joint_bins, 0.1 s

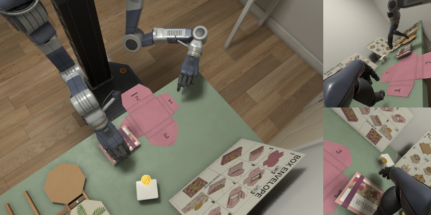R joints -14 23 18 104 -1 -90 -9, 518 -187 82, 0 0 -100, 100 7 0, 96, tips 15 -21 118, 21 115 119, 4 116 120, -13 116 116, -28 113 96. L joints -32 24 75 97 51 -105 -81, 472 167 83, 33 -47 -82, -47 67 -57, 15, tips 15 -26 124, 15 -67 125, 6 -44 74, -10 -40 66, -22 -39 59. Torso joints 562. Base. Camera 753 -239 985, -25 29 -92, 60 80 8

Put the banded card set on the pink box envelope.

126 121 128 124 128 140 130 255 128 128 128 128 128 128 128 128 128 128 128 128 128 128 128 128 128 128 128 128 128 128 40 128 128 128 128 128 128 128 128 128 128 128 128 128 128 128 128 128 128 128
